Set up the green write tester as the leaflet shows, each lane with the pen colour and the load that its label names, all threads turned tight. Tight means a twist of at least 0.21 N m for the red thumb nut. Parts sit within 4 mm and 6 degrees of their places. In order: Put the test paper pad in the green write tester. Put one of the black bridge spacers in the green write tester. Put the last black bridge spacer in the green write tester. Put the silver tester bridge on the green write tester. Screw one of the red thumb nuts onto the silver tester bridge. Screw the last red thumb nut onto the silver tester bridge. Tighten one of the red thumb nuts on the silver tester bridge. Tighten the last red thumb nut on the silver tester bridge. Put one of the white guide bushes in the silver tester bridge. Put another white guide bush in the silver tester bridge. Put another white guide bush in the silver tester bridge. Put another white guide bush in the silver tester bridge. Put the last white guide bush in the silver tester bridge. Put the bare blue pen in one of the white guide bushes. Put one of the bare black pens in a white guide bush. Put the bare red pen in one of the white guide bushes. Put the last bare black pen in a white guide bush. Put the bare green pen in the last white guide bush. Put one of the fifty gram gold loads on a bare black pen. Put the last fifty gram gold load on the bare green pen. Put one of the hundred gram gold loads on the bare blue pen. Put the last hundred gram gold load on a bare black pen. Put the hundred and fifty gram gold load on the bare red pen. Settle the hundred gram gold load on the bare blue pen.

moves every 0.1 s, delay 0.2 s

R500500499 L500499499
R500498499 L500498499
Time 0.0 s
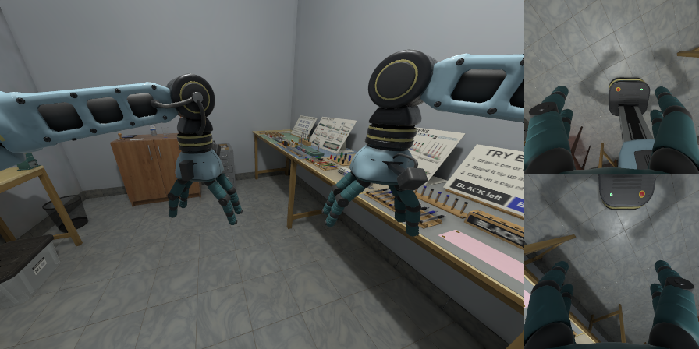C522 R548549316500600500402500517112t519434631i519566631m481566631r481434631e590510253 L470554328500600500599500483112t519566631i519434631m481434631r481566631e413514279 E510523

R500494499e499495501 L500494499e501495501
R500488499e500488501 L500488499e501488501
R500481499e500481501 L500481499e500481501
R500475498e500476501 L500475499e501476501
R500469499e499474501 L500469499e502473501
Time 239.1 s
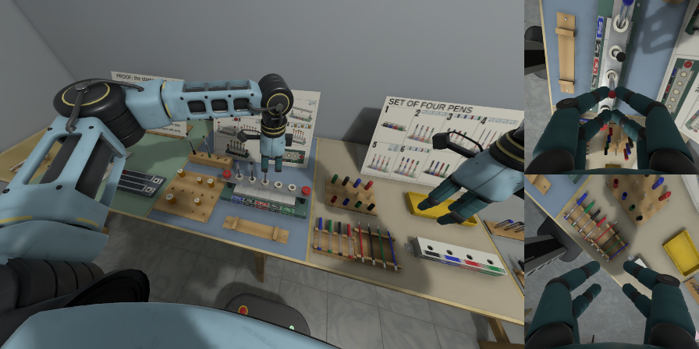C550 R589577294500600500582500558030t519477631i519523631m481524631r481477631e624529226 L507598339502600502508498600004t519511631i519490631m481494630r481506630e433541316 E515550

Lt500498499i500503499m500503499r500497499
Lt500501500i500499500m500499500r500501500
Lt500503500i500497500m500497500r500503500
Lt500505500i500495500m500495500r500505500
Lt500509500i500491499m500489500r500510500
Lt500506501i500493500m500490501r500510501
Lm500492501
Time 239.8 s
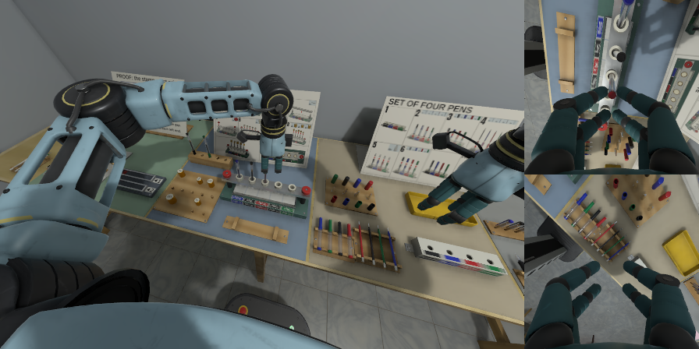C550 R589577294500600500582500558030t519477631i519523631m481524631r481477631e624529226 L507598339502600502508498600013t519515631i519486631m481490630r481510630e433541316 E515550

L499498499
L499491499t500499500r500502500
L498482500500500499500
L491471505r500501500
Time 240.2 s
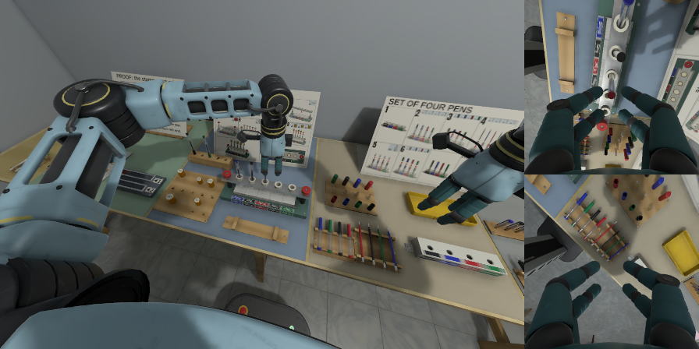C550 R589577294500600500582500558030t519477631i519523631m481524631r481477631e624529226 L507598339502600502508498600023t519520631i519481631m481482631r481518631e432541316 E515550

L482464510500501498500
L467468519499501497500
L455476528499501496500
L446489534499501496500
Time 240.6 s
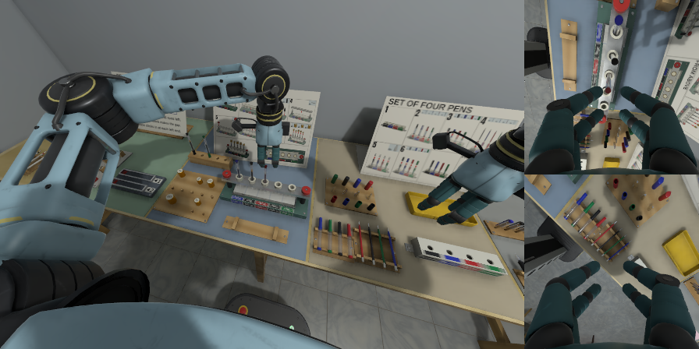C550 R589577294500600500582500558030t519477631i519523631m481524631r481477631e624529226 L504589341504600502508498600022t519519631i519481631m481481631r481519631e430538315 E515550

L443496536499502495500
L442502536499502495500
L442503536499502495500
L442503536500502495500e476506489
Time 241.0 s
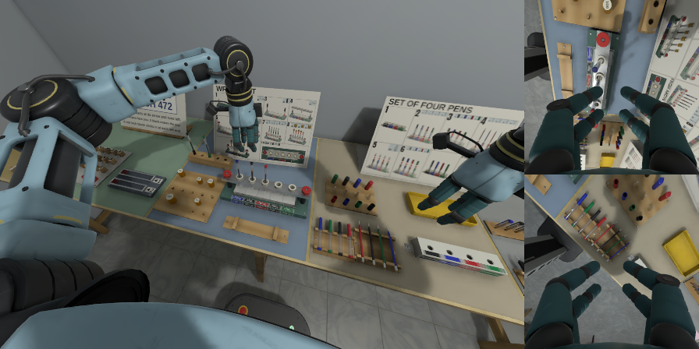C550 R589577294500600500582500558030t519477631i519523631m481524631r481477631e624529226 L487585352509600500510499600022t519519631i519481631m481481631r481519631e419539311 E515550

L442503536500502495500e482503491
L442503536500502495500e487505494
L442503536499502495500e494505498
L442503536499502496500
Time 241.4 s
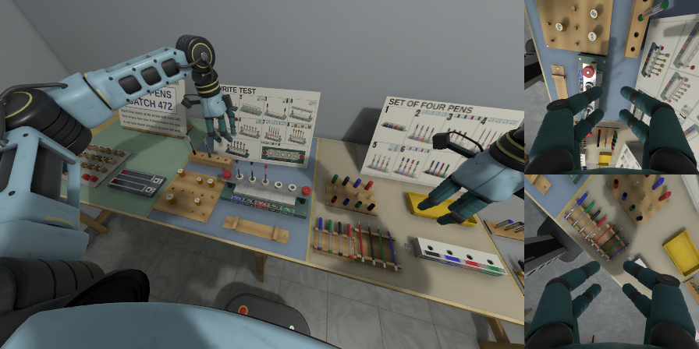C550 R589577294500600500582500558030t519477631i519523631m481524631r481477631e624529226 L468586364516599499512499599022t519519631i519481631m481481631r481519631e410541307 E515550

L442504536499501496500
L443505536500501496500
L445506535500501496500
L453510530500501497500
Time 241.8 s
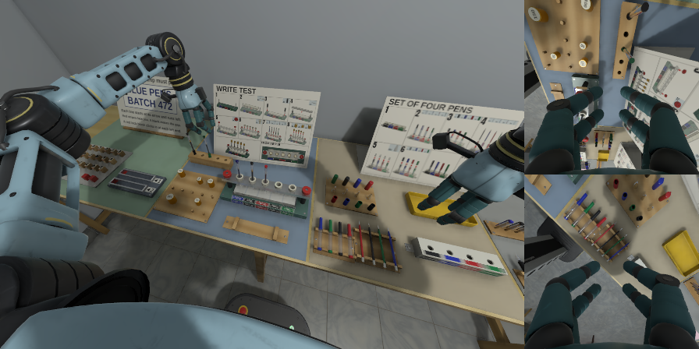C550 R589577294500600500582500558030t519477631i519523631m481524631r481477631e624529226 L449587376521598496514500599022t519519631i519481631m481481631r481519631e409543307 E515550

L462514524
L471517519501501499500
L481519512
L490520505
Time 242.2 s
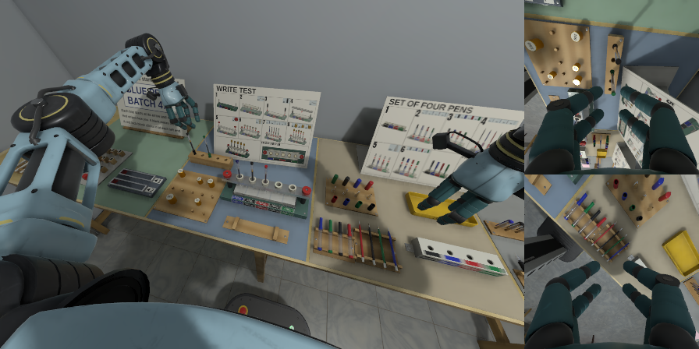C550 R589577294500600500582500558030t519477631i519523631m481524631r481477631e624529226 L434591386526596495516501599022t519519631i519481631m481481631r481519631e417545311 E515550

L497516501
L500509499
hold
hold
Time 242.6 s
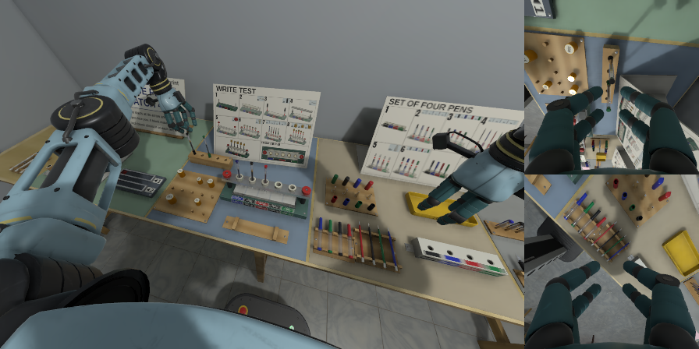C550 R589577294500600500582500558030t519477631i519523631m481524631r481477631e624529226 L429597388526596496516500599022t519519631i519481631m481481631r481519631e426547315 E515550

hold
hold
hold
L501507497
L501515497
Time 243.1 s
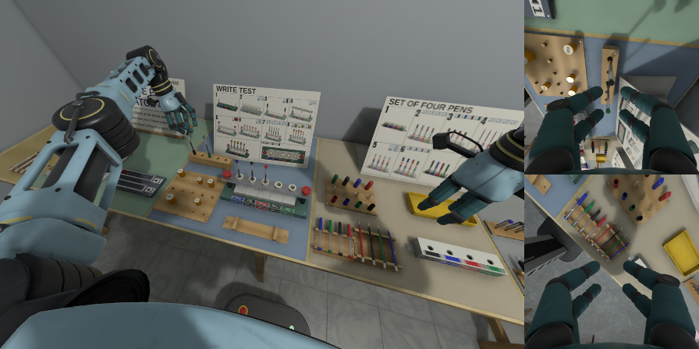C550 R589577294500600500582500558030t519477631i519523631m481524631r481477631e624529226 L430597388526597496516500599022t519519631i519481631m481481631r481519631e427548315 E515550

L501521497
L500520498
L500514498
hold
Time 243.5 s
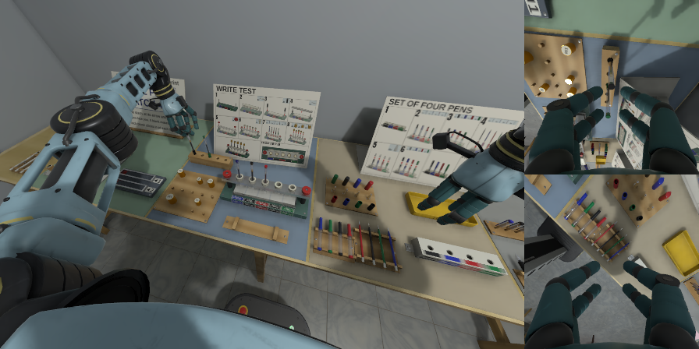C550 R589577294500600500582500558030t519477631i519523631m481524631r481477631e624529226 L430601388526597496516500599022t519519631i519481631m481481631r481519631e425549314 E515550

hold
hold
hold
hold
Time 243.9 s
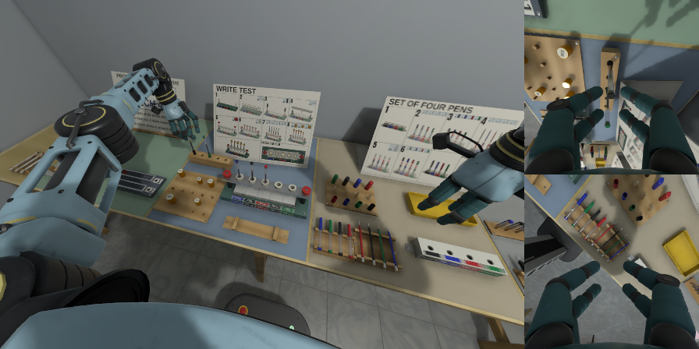C550 R589577294500600500582500558030t519477631i519523631m481524631r481477631e624529226 L430605388526597496516500599022t519519631i519481631m481481631r481519631e425551314 E515550

Lt500494500i500505500m500505500r500495500
hold
Lt500494500i500505500m500505500
Lt500494500i500505500m500505500r500495500
Lt500494500i500505500m500505500r500495500
Lt500494500i500505500m500505500
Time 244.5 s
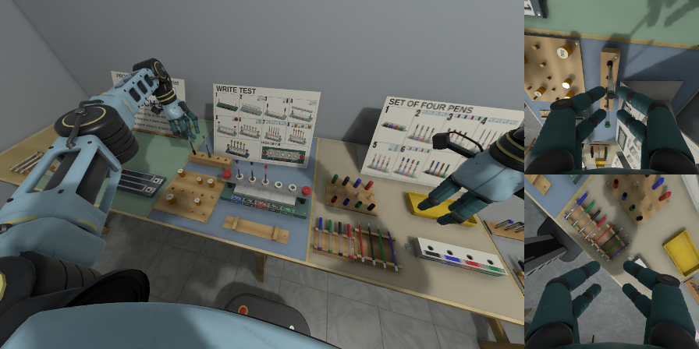C550 R589577294500600500582500558030t519477631i519523631m481524631r481477631e624529226 L430605388526597496516500599012t519514631i519485631m481485631r481515631e425551314 E515550

Lt500499500i500501500m500505500r500495500
Lt500500499i500500499m500505500r500495500
Lm500505500r500495500
Lt500497499i500503499m500501500r500499500
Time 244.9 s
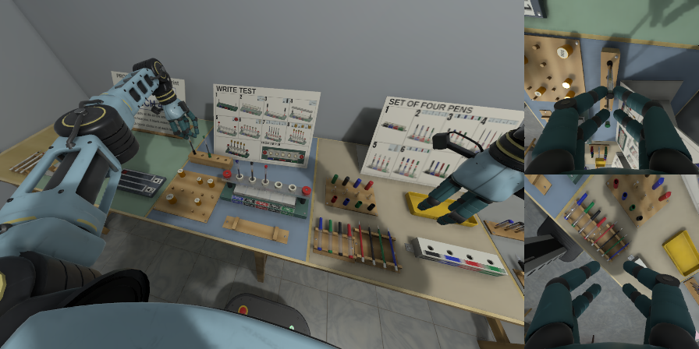C550 R589577294500600500582500558030t519477631i519523631m481524631r481477631e624529226 L430605388526597496516500599006t519509632i519487632m481491631r481510631e425551314 E515550

Lt500494498i500508497m500505497r500496497
Lt500491497i500513496m500510495r500491495
L500498497t500490496i500516494m500512494r500488494
L500491497i500515494m500511494
L500482498
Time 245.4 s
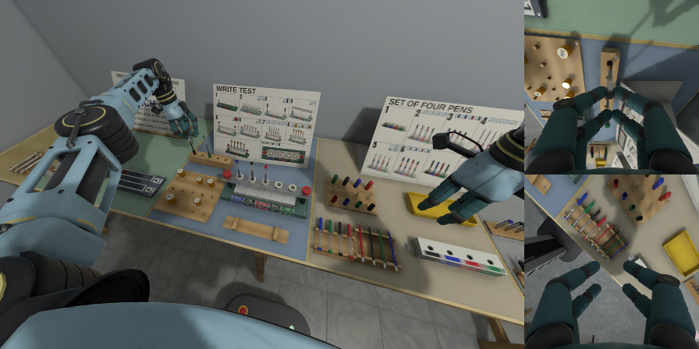C550 R589577294500600500582500558030t519477631i519523631m481524631r481477631e624529226 L430605388526597496516500599005t519508631i519487631m481494631r481507630e425551314 E515550

L500473498
L502467497
L510463493
L520462488500499500500
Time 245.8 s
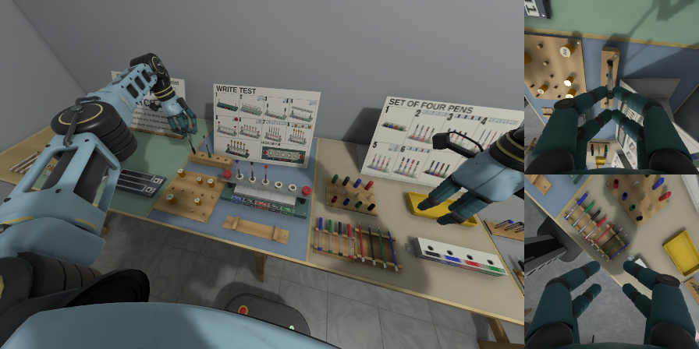C550 R589577294500600500582500558030t519477631i519523631m481524631r481477631e624529226 L430600388526597496516500599004t519508631i519488631m481495630r481506630e425549314 E515550

L534467480
L546474473
L555481469499499499500
L559485467499498499500
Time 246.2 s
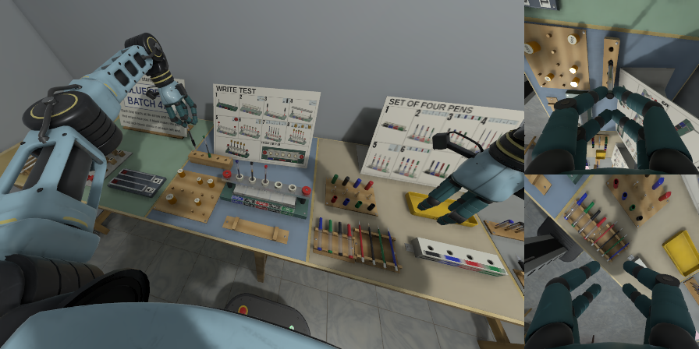C550 R589577294500600500582500558030t519477631i519523631m481524631r481477631e624529226 L435589386525597497515499599004t519508631i519488631m481495630r481506630e419544312 E515550

L561487468
L561488468499498499500e500493499
L561488468
L561488468499498499500
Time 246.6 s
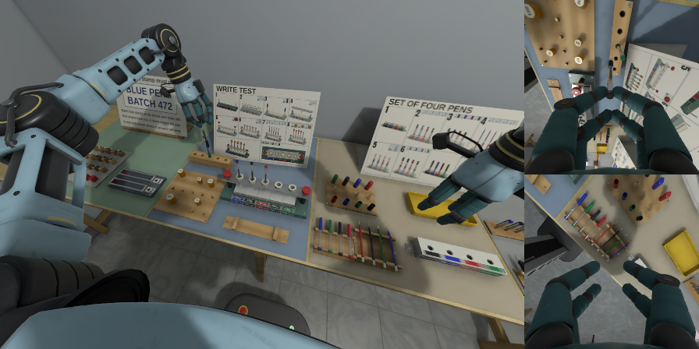C550 R589577294500600500582500557030t519477631i519523631m481524631r481477631e624529226 L454583377525597497514499599004t519508631i519488631m481495630r481506630e412543308 E515550

L561488468
L561489468499498499500
L561489468
L560488468500498499500
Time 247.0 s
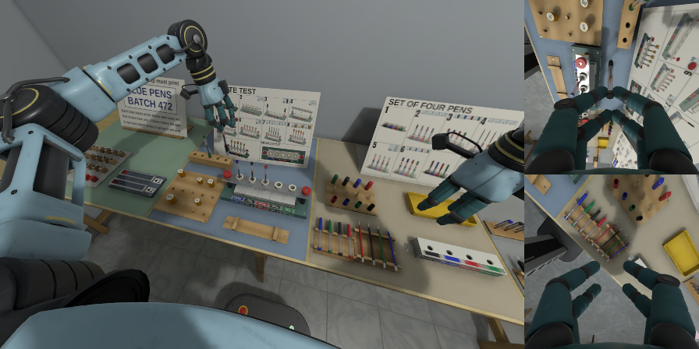C550 R589577294500600500582500558030t519477631i519523631m481524631r481477631e624529226 L474579367525597497512500599004t519508631i519488631m481495630r481506630e414541309 E515550

L560488467
L558488465500498499500
L555489461
L551490457e526488504
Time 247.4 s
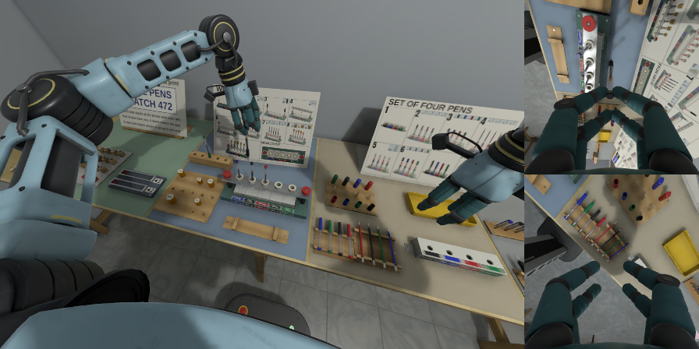C550 R589577294500600500582500558030t519477631i519523631m481524631r481477631e624529226 L494576357525597498510500600004t519508631i519488631m481495630r481506630e421538312 E515550

L543497455500499499500
L535506457
L522515468
L511519482
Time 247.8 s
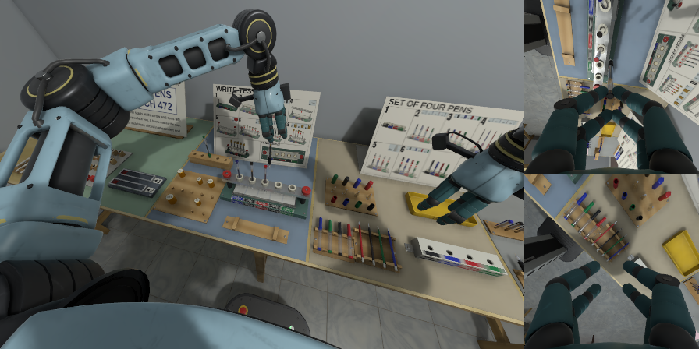C550 R589577294500600500582500558030t519477631i519523631m481524631r481477631e624529226 L512573344526597498508500600004t519508631i519488631m481495630r481506630e429534313 E515550

L503515492
hold
hold
hold
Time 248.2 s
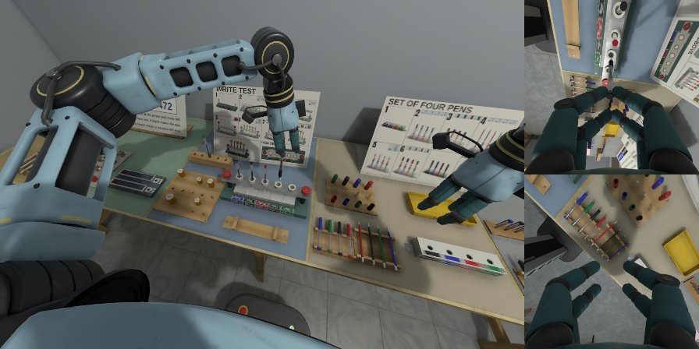C550 R589577294500600500582500557030t519477631i519523631m481524631r481477631e624529226 L518578336526597499508499600004t519508631i519488631m481495630r481506630e431535314 E515550

hold
L498503501499500501500
L498506502
L498512502499500501500
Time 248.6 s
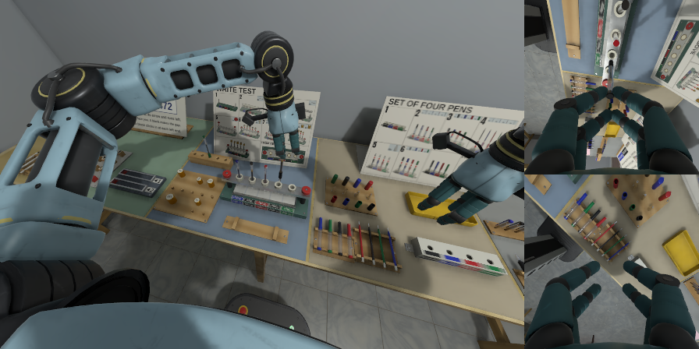C550 R589577294500600500582500558030t519477631i519523631m481524631r481477631e624529226 L518578336526596498508500600004t519508631i519488631m481495630r481506630e431535314 E515550

L499516501
L499518500
L499518499
L499516499
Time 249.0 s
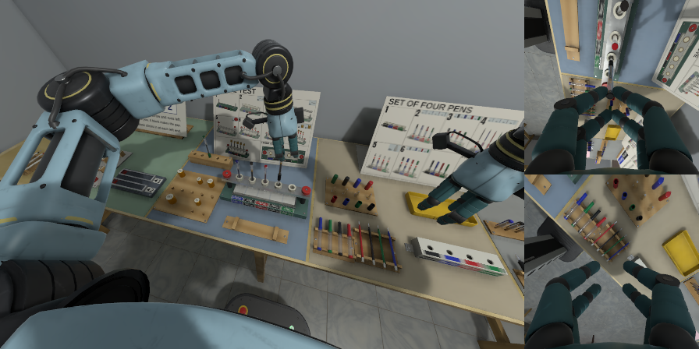C550 R589577294500600500582500558030t519477631i519523631m481524631r481477631e624529226 L518582337525597497508501600004t519508631i519488631m481495630r481506630e431537315 E515550

L499514499
L499513499500499500500
L499513499
L499514499
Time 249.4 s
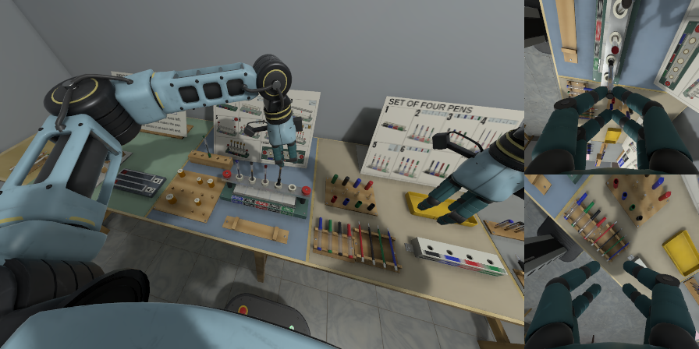C550 R589577294500600500582500558030t519477631i519523631m481524631r481477631e624529226 L518588337525597497508501600004t519508631i519488631m481495630r481506630e431539315 E515550

L499516500500500500500
L499515499
L498514499
L499510499
